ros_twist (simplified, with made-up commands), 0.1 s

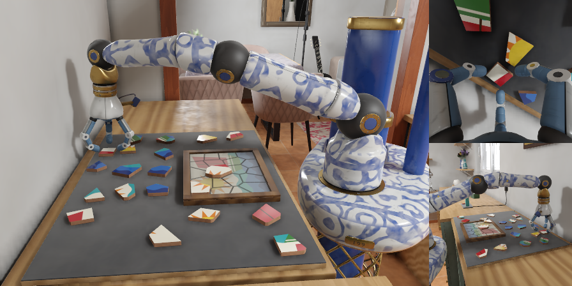R 221 -627 33, 1 -6 -100, 80 59 -3, 54, tips 0 -35 137, 31 18 136, -31 17 136. Base. Camera 941 0 407, -85 -37 -37, -39 92 0

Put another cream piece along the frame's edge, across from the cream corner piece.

twist: {linear: {x: 0.004, y: -0.011, z: -0.016}, angular: {x: 0.00, y: 0.00, z: 0.00}}
gripper: {position: 0.047}
thumb: {thumb_x: 0.000, thumb_y: -0.028, thumb_z: 0.008}
index: {index_x: 0.038, index_y: 0.019, index_z: 0.009}
middle: {middle_x: -0.028, middle_y: 0.019, middle_z: 0.009}
cmd_vel: {linear: {x: 0.000, y: 0.000}, angular: {z: 0.00}}
